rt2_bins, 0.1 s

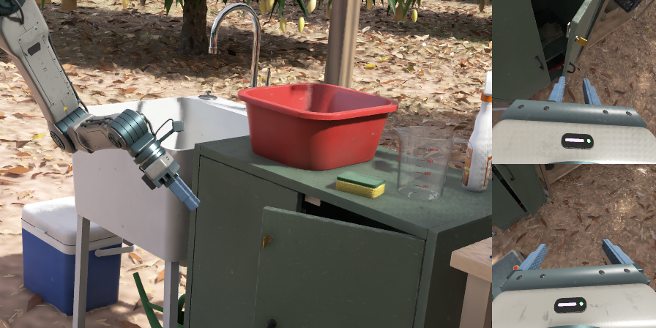R 538 -305 826, 51 54 -67, 76 -65 6, 110. L 506 466 872, 57 44 -69, 70 -70 13, 34. Camera 1770 -623 1444, -69 67 -27, 68 73 8

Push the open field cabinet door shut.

0 128 128 128 128 128 128 0 148 130 124 126 129 144 176
